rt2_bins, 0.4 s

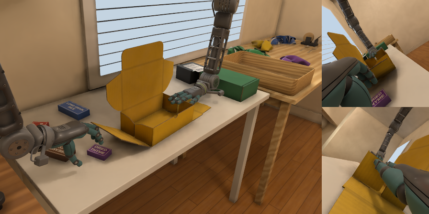R 94 -157 733, 2 62 -78, 1 78 62, 28, tips 55 104 74, 27 144 96, 4 150 106, -18 144 98. L 96 319 797, -1 -45 -89, -1 89 -45, 68, tips 15 -5 124, 21 -88 126, 4 -88 125, -12 -88 122. Base. Camera -450 680 1271, 56 -69 -46, -77 -64 4

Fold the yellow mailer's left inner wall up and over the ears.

0 128 128 128 128 128 128 221 128 128 128 127 127 129 128 128 128 128 129 127 128 96 141 128 128 128 44 128 133 128 128 123 128 128 123 128 128 123 128 128 128 128
